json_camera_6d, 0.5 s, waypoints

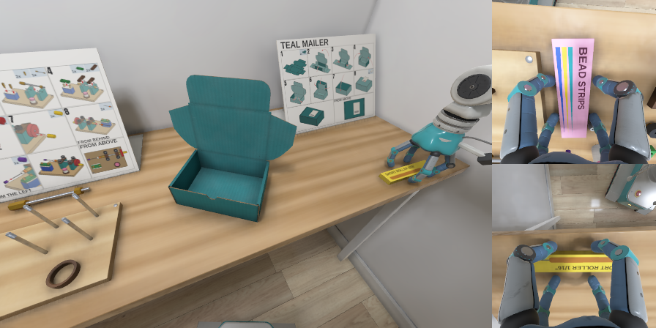R 438 11 468, -1 73 69, -90 -31 31, 69, tips 0 -41 123, 41 0 123, 0 41 123, -41 0 123. L -518 215 261, 0 74 68, -36 63 -69, 75, tips 0 45 123, 44 0 124, 0 -44 123, -44 0 123. Base. Head 1 43. Camera 1169, 0 -73 -69
{"right": {"position": [0.438, 0.011, 0.468], "rotation": [-0.441, 0.614, -0.654, -0.897, -0.310, 0.314], "gripper": 0.069, "thumb": [0.000, -0.041, 0.123], "index": [0.041, 0.000, 0.123], "middle": [0.000, 0.041, 0.123], "ring": [-0.041, 0.000, 0.123]}, "left": {"position": [-0.518, 0.215, 0.261], "rotation": [0.933, 0.244, -0.264, -0.360, 0.632, -0.686], "gripper": 0.075, "thumb": [0.000, 0.045, 0.123], "index": [0.044, 0.000, 0.124], "middle": [0.000, -0.044, 0.123], "ring": [-0.044, 0.000, 0.123]}, "base": [0.000, 0.000, 0.000], "head": [0.014, 0.755]}

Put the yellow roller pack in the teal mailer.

{"right": {"position": [0.438, 0.017, 0.474], "rotation": [-0.442, 0.615, -0.653, -0.897, -0.310, 0.315], "gripper": 0.061, "thumb": [0.000, -0.037, 0.123], "index": [0.036, 0.000, 0.123], "middle": [0.000, 0.037, 0.123], "ring": [-0.037, 0.000, 0.123]}, "left": {"position": [-0.518, 0.215, 0.262], "rotation": [0.933, 0.244, -0.264, -0.359, 0.632, -0.686], "gripper": 0.068, "thumb": [0.000, 0.040, 0.123], "index": [0.040, 0.000, 0.124], "middle": [0.000, -0.040, 0.123], "ring": [-0.040, 0.000, 0.123]}, "base": [0.000, 0.000, 0.000], "head": [0.012, 0.754]}
